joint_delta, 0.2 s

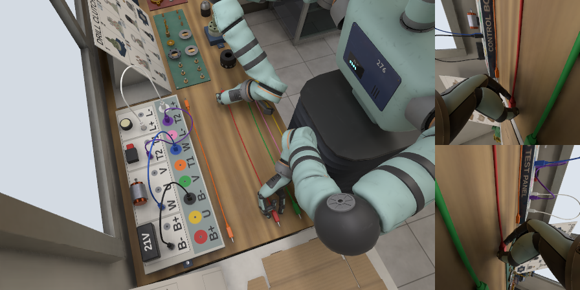R joints 104 38 -118 128 99 -133 153, 417 -203 10, 1 -71 -70, 100 1 0, 5, tips 13 27 103, 13 52 104, 6 36 61. L joints 102 40 -116 128 101 -137 156, 413 211 10, -1 71 -71, -100 -2 0, 11, tips 12 -23 104, 13 -56 105, 5 -36 62. Torso joints 181. Base. Camera 589 328 746, -11 -44 -89, -95 30 -3

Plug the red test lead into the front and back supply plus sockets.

R500500500500500500500497t501502500i501498500m500500497 L499501500500498501499498t501497500i500503500m500500500 B500500500
